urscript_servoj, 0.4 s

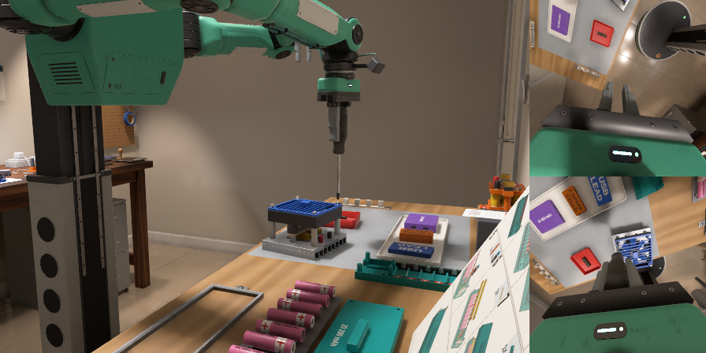R joints 90 2 -99 77 -88 81 -94, 588 108 246, -1 1 -100, -19 -98 -1, 29. L joints 95 73 -71 128 106 -107 -16, 415 341 441, 0 -1 -100, -96 -27 0, 18. Torso joints 796. Base. Camera 877 -852 309, -43 89 -15, 90 44 -1
servoj([1.5672, 0.0352, -1.7239, 1.3461, -1.5329, 1.4126, -1.6471]) # right
rq_move(188) # right
servoj([1.6513, 1.2688, -1.2324, 2.2280, 1.8551, -1.8729, -0.2873]) # left
rq_move(214) # left
set_torso([0.796])
set_base([0.000, 0.000, 0.0000])

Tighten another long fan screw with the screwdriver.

servoj([1.5665, 0.0312, -1.7165, 1.3384, -1.5325, 1.4283, -2.3896]) # right
rq_move(255) # right
servoj([1.6541, 1.2672, -1.2306, 2.2262, 1.8584, -1.8763, -0.2863]) # left
set_torso([0.795])
set_base([0.000, 0.000, -0.0002])
